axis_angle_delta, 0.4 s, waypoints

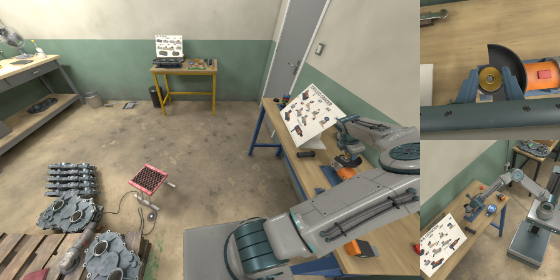R 361 -614 157, -10 -55 -83, -98 18 0, 34. Base. Camera 5 139 703, 71 -10 -70, -14 -99 0

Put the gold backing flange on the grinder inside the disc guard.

position: 0.0 0.0 -1.0; gripper: 0.0
base: 0.0 0.0 0.0
